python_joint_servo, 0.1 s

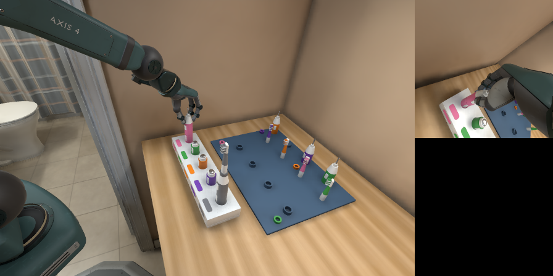R joints 18 1 122 18 -2, 523 -132 129, 2 -3 -100, 96 -27 3, 15, tips 15 32 124, 21 61 125, 4 63 124. Torso joints 517. Base. Camera 53 -459 485, 70 38 -61, 49 -87 2
arm.servo_j([0.307, 0.025, 2.131, 0.307, -0.040])
arm.gripper.move(0.015)
arm.move_thumb(0.015, 0.032, 0.124)
arm.move_index(0.021, 0.061, 0.125)
arm.move_middle(0.004, 0.063, 0.124)
torso.move(0.517)
base.move(0.000, 0.000, 0.000)

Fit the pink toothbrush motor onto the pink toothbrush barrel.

arm.servo_j([0.306, 0.043, 2.142, 0.285, -0.040])
arm.gripper.move(0.000)
arm.move_thumb(0.019, 0.059, 0.113)
arm.move_index(0.020, 0.043, 0.118)
arm.move_middle(0.005, 0.054, 0.120)
